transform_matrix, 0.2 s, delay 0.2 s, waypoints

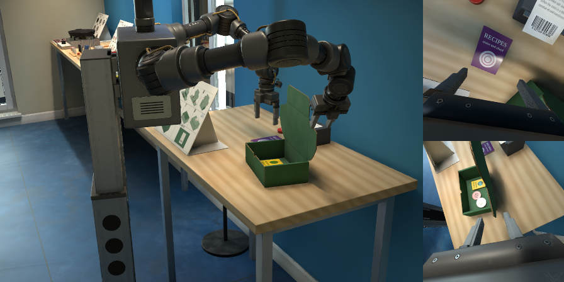R 580 -204 244, -3 57 -82, 100 1 -3, 44. L 538 275 119, -1 0 -100, 39 -92 0, 110. Base. Camera -18 -1619 739, 16 93 -34, 98 -18 -3
right matrix: 0.007 0.999 -0.034 0.580 0.820 0.014 0.573 -0.204 0.573 -0.032 -0.819 0.244; gripper: 0.044
left matrix: 0.921 0.389 -0.006 0.538 0.389 -0.921 0.000 0.275 -0.006 -0.002 -1.000 0.119; gripper: 0.110
base: 0.000 0.000 0.000

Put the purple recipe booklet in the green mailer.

right matrix: 0.007 0.999 -0.035 0.579 0.820 0.014 0.572 -0.204 0.573 -0.032 -0.819 0.243
left matrix: 0.978 0.208 -0.001 0.562 0.208 -0.978 0.003 0.305 0.000 -0.004 -1.000 0.117
base: 0.000 0.000 -0.001
